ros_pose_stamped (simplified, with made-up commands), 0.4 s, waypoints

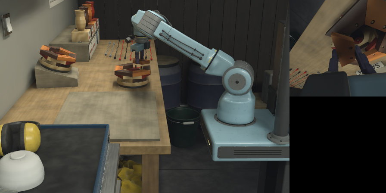R 442 -466 115, 1 -1 -100, 48 88 -1, 37. Camera 429 1436 603, 0 -94 -34, -100 0 0
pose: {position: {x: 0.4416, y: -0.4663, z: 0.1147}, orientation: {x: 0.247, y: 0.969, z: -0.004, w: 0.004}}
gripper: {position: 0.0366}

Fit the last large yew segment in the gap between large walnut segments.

pose: {position: {x: 0.4381, y: -0.4948, z: 0.1068}, orientation: {x: 0.258, y: 0.966, z: -0.005, w: 0.006}}
gripper: {position: 0.0000}
